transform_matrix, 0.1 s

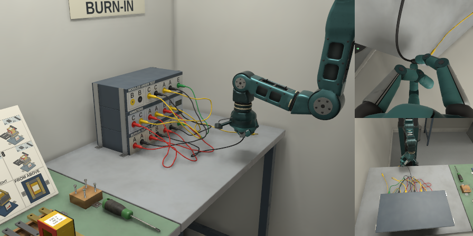R 378 -72 931, 19 -58 -79, 24 -75 61, 19, tips 0 30 106, 11 6 150, -10 6 150. Base. Camera -133 1079 1441, 55 -77 -34, -82 -58 -1
matrix: 0.952 0.243 0.188 0.378 0.307 -0.755 -0.579 -0.072 0.001 0.609 -0.793 0.931; gripper: 0.019; thumb: 0.000 0.030 0.106; index: 0.011 0.006 0.150; middle: -0.010 0.006 0.150
base: 0.000 0.000 0.000

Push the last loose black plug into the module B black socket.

matrix: 0.892 0.356 0.279 0.377 0.452 -0.697 -0.556 -0.059 -0.003 0.622 -0.783 0.936; index: -0.010 -0.006 0.134; middle: 0.011 -0.006 0.135
